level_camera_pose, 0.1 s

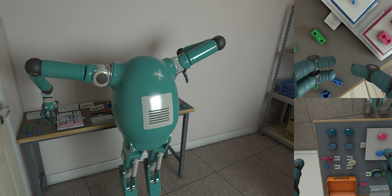R 266 502 1578, 1 100 1, -92 1 -40, 126, tips 0 -75 146, 12 74 147, -12 74 147. L -647 677 1224, -7 100 -5, 89 4 -46, 21, tips 0 20 130, 12 -18 130, -12 -19 131. Base. Camera 722, 1 38 93, 100 -1 0
R567626645501600501408501460126t500500500i500500500m500500500 L338669556493600495589504454021t500500500i500500500m500500500 B500500500

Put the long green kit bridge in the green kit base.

L325669555497600497598502481021
